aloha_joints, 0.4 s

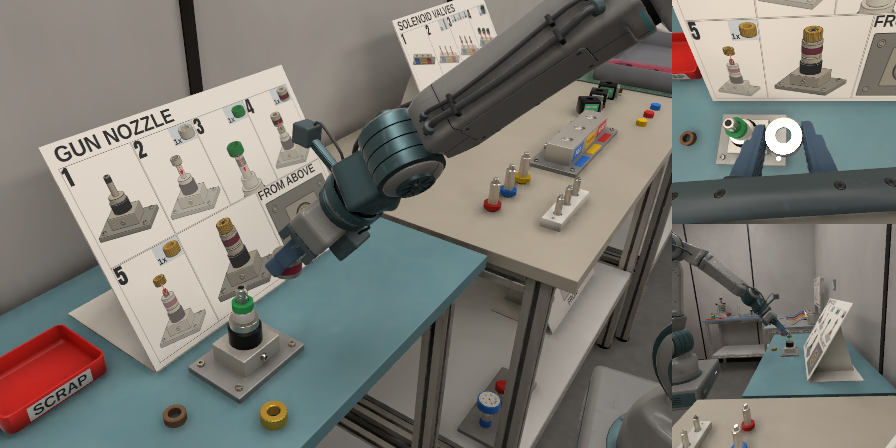R joints 27 3 37 130 -52 14 -118, 539 45 132, 64 -5 -77, -8 -100 -1, 35. Torso joints 432. Camera 206 574 547, 39 -77 -51, -89 -45 0
[0.471, 0.061, 0.651, 2.261, -0.915, 0.237, -2.055, 0.32, 0.432]

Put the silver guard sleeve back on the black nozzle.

[0.258, 0.170, 0.686, 2.080, -1.050, 0.615, -1.643, 0.00, 0.432]
